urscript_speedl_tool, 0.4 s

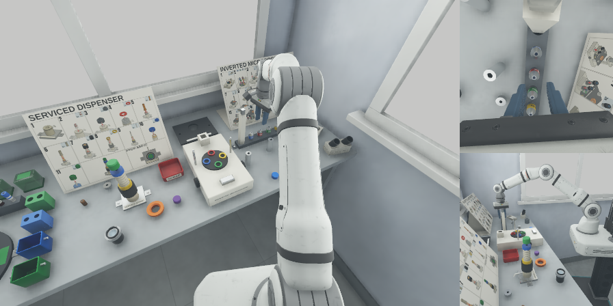R 138 565 751, 0 100 0, -60 0 80, 33. Base. Camera 1525, 0 72 69, 100 0 0

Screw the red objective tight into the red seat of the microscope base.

speedl(in_tool([0.005, -0.009, 0.126, 0.00, 0.03, 0.00]), a=5)
rq_move(180)
set_base([0.000, 0.000, 0.000])
